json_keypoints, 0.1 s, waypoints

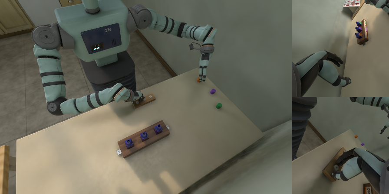R 356 55 36, 0 0 -100, -5 100 0, 25, tips 13 21 104, 20 58 105, 5 58 105. L 468 382 203, 39 3 -92, -65 72 -25, 45, tips 13 -10 105, 20 -68 106, 5 -68 105. Base. Camera 750 -101 724, -48 26 -83, 46 89 1
{"right": {"points": [355.6, 55.0, 155.9, 356.9, 32.6, 35.9, 354.5, 77.2, 35.9], "thumb": [13.1, 20.6, 104.4], "index": [20.2, 57.9, 105.4], "middle": [5.3, 57.9, 104.9]}, "left": {"points": [421.5, 378.0, 313.0, 447.2, 405.1, 194.5, 489.5, 358.5, 210.8], "thumb": [12.6, -10.3, 104.5], "index": [19.6, -67.8, 105.5], "middle": [5.3, -68.1, 105.4]}, "base": [0.0, 0.0, 0.000]}

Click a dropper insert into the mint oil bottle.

{"right": {"points": [354.8, 54.7, 151.2, 356.4, 32.4, 31.2, 354.0, 76.8, 31.2], "thumb": [13.2, 20.4, 104.4], "index": [20.1, 58.0, 105.4], "middle": [5.3, 57.6, 105.1]}, "left": {"points": [421.5, 378.6, 313.2, 446.7, 406.0, 194.5, 489.6, 359.3, 210.8], "thumb": [12.7, -9.6, 104.5], "index": [19.6, -68.5, 105.5], "middle": [5.2, -67.6, 105.3]}, "base": [0.7, -0.6, -0.001]}
